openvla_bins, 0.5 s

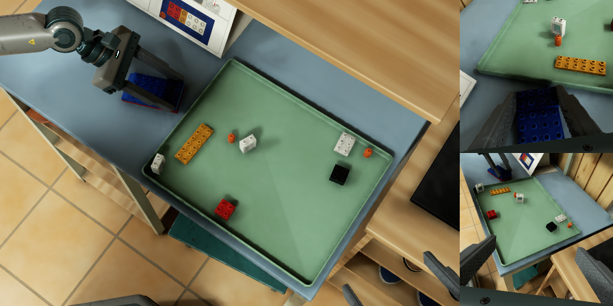R 247 193 879, -27 -44 86, 93 -35 11, 128. L -125 -131 1225, 74 40 54, -26 91 -33, 62. Camera 1140, -2 -35 -94

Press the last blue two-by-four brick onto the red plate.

128 128 128 128 128 128 255 128 129 132 128 127 126 104
